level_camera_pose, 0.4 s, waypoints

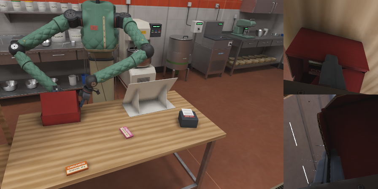R -580 645 1137, 27 -49 -83, 14 87 -47, 2. L -407 748 1147, -41 90 -13, 30 0 -95, 0. Base. Camera 841, 3 48 88, 100 -6 0
R355661534527451417514587453002 L398687537459590487530500405000 B500500500

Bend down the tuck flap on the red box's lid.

R355660535528461412511592463042 L398688537460591487530500405000
